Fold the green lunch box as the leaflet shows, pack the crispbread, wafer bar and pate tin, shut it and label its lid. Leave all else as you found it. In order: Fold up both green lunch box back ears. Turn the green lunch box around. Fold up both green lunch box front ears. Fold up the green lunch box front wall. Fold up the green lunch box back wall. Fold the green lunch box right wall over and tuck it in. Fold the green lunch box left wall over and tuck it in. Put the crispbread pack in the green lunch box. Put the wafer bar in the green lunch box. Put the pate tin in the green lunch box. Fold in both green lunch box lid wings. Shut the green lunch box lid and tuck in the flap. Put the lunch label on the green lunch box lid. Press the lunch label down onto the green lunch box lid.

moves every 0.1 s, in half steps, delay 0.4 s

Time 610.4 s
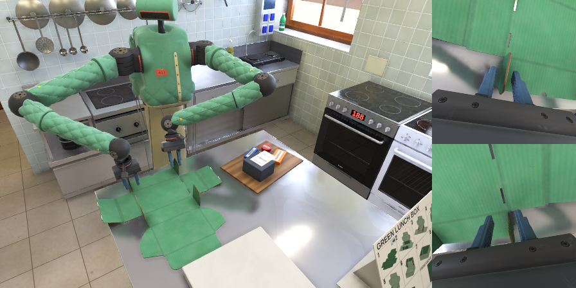C534 R407723486507600504413508451040e288640534 L452725526517587453412491453030e560632576

L498502504481498485500
L496500502494498494470
hold
L500498502500500500500
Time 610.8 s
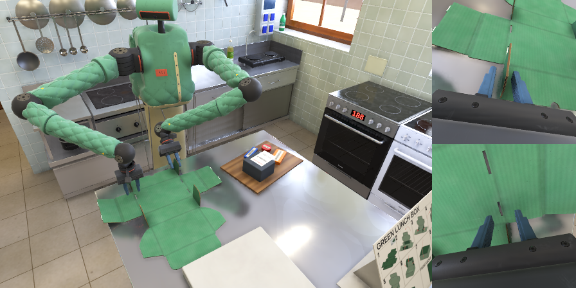C534 R408727482500600500413501451040e294640530 L452727526539557428413499451030e541634565

hold
L500498502
hold
hold
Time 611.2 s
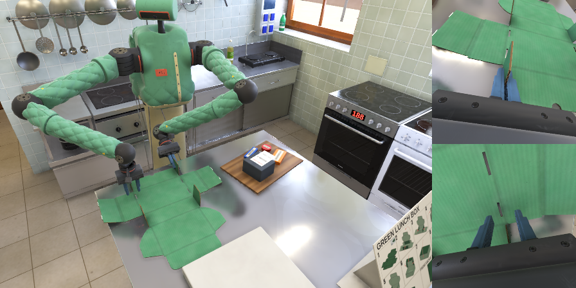C534 R408727482500600500413500451040e294640529 L451727526542552425413500451002e536635563

hold
hold
hold
R500496506
hold
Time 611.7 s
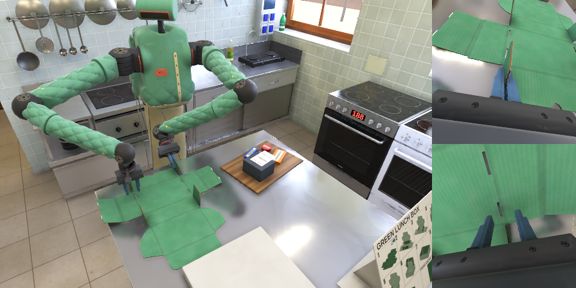C534 R408727482500600500413500451040e294640529 L451727526542551425413500451002e536635563

hold
R502496502
hold
L502498502502500502500
L502494500510500505500
L504490498521500511500
L506484494534500520500
L509482489544500527500e567480533
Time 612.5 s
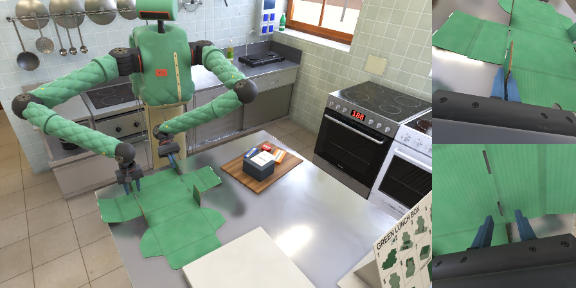C534 R408727482500600500413500451040e294640529 L451727526542551425413500451002e536635563

L513482485554500530500
L513484483560500532500
L513486481565500535500
L513490479565498537500
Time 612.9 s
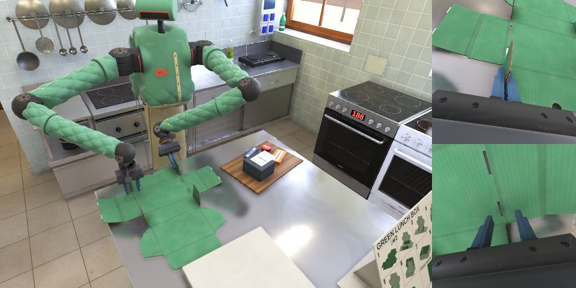C534 R408727482500600500413500451040e294641529 L452726525536568436413500451002e546632568

L514496477565498537500
L514500477565500537500
L515504479565500535500
L513508479563500534500
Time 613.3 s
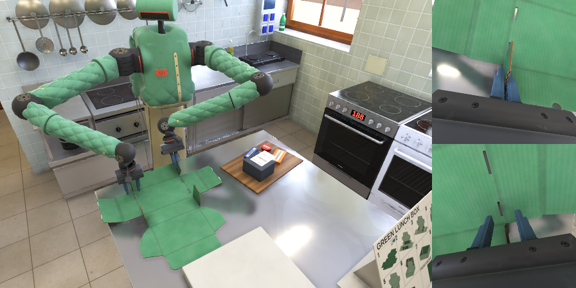C534 R408727482500600500413500451040e294641530 L454723521517594470413501452002e559631576

L511512483556500532500
R500496504500500500482 L511514485550498528500e469570490
R506496502 L507514491540500523500e465556487
R510496501 L506514496527500516500
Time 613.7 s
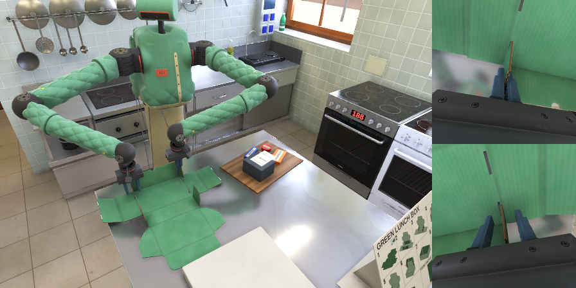C534 R408727482500600500413500451040e294641530 L457723516492599514413500451002e562641579

L502510500517500509500
R504496504500500500478
L500508506
R502498502
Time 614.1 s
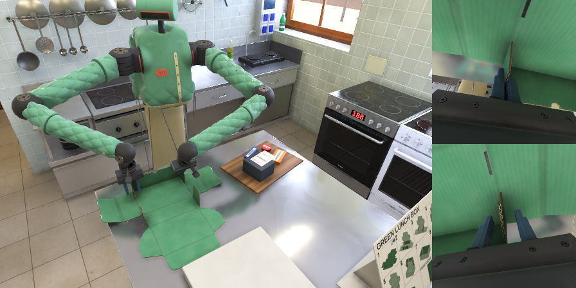C534 R408727482500600500413500451037e294640529 L459724513475587543413500451002e559650578

hold
hold
R502500502
R502504502
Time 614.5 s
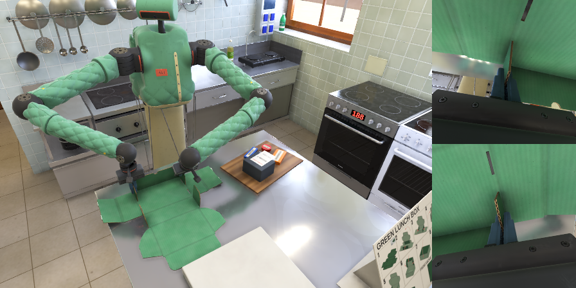C534 R409727482500600500413500451002e295641529 L459725512472583549413500451002e558652578

hold
hold
L500508504500500502522
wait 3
L502490502500500500516
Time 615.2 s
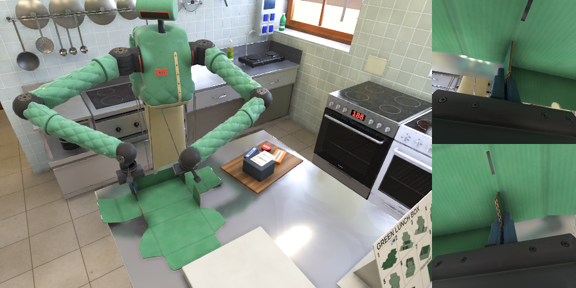C534 R409727482500600500413500450002e295641529 L459725512472583549413500451002e558653578

L504482496
L517464479502500500500
L533446454504500502500
L545446433506500504500e466482474
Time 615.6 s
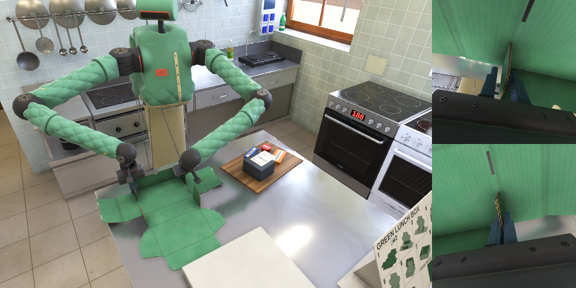C534 R409727482500600500413500451002e295641529 L459726512472582549413499451040e558653578

L552468418508502503500e445490464
L554486410508502503500e429500457
L553498408506500504500e416510452
L553502408506500504500e402512451
